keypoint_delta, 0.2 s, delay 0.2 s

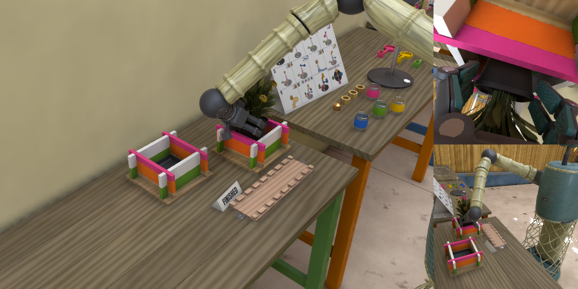R 106 790 1267, 49 66 57, -77 1 64, 88. Base. Camera 911, 0 57 82, 100 0 0

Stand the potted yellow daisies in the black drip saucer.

R504521502494500506507500495 B500500500
